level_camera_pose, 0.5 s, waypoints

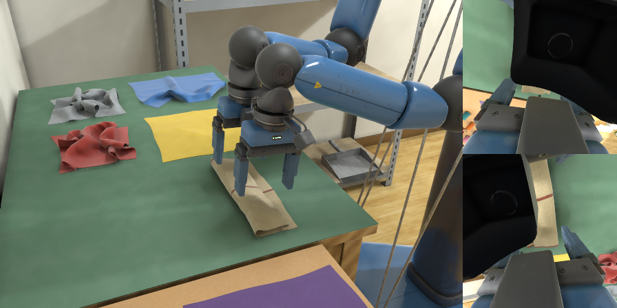R 11 449 770, -8 100 -3, -94 -8 -34, 86. L 54 449 659, -8 100 -3, 94 9 33, 86. Base. Camera 1312, -1 50 86, 100 2 0
R503612442492600497406492466086 L513612415492600497594509533086 B500500500

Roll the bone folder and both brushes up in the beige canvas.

R501621442499600500406499466087 L511621414498600500594502534087
